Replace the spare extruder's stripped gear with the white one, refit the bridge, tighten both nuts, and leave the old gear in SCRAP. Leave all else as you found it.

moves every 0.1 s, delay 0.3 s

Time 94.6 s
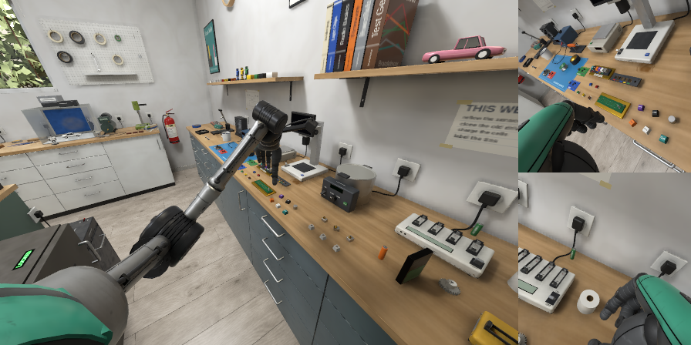C527 R639577289487597522587500549014t515526625i515568625m507543574r490540566l479539559e621552183 L511569377501600500500500400096t515512623i521394624m504394625r487393622l472396602e453573316 E525522

hold
hold
hold
R496504505500499500500
R493511509500497500500
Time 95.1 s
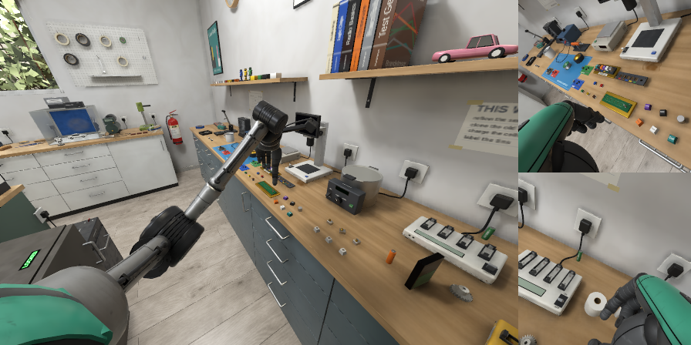C526 R639578290487596523587500549014t515526625i515568625m507543574r490540566l479539559e620552183 L511569377500600500500500400096t515512623i521394624m504394625r487393622l472396602e453573317 E525522

R487520516500495500500
R483526522500494500500
R478531527500493500500
R477535529500492499500
R479540526500491499500
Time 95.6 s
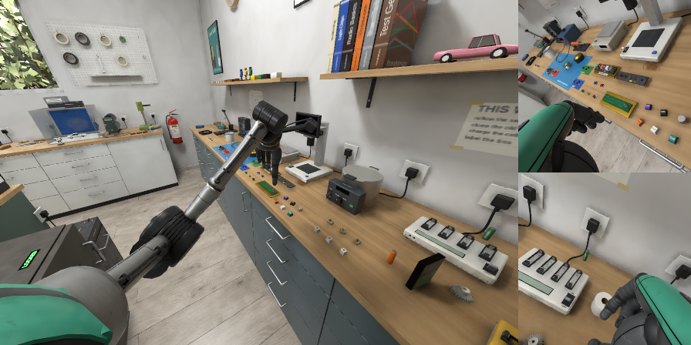C526 R636582293486597522585500553014t515526625i515568625m507543574r490540566l479539559e621556186 L511569377500600500500500400096t515512623i521394624m504394625r487393622l472396602e453573317 E525522

R483544521500491500500
R489543514500492500500
R494539508501493500500
R497529503501495500500
R499520501500497500500
